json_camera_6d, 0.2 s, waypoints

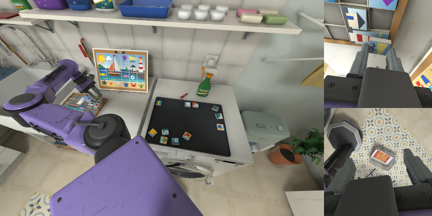R 519 384 -113, 0 61 79, 64 61 -47, 94. L -426 -74 749, 35 66 66, 31 -75 58, 36. Base. Head 50 52. Camera 608, 0 -61 -79
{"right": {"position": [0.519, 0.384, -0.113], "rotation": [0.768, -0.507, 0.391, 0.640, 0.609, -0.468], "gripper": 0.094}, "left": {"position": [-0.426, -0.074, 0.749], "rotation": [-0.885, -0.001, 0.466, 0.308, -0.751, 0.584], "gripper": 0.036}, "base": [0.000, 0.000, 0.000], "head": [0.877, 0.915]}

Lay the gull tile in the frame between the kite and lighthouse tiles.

{"right": {"position": [0.519, 0.384, -0.113], "rotation": [0.768, -0.507, 0.390, 0.640, 0.609, -0.468], "gripper": 0.094}, "left": {"position": [-0.460, -0.075, 0.759], "rotation": [-0.910, 0.046, 0.413, 0.230, -0.772, 0.593], "gripper": 0.026}, "base": [0.000, 0.000, 0.000], "head": [0.875, 0.915]}
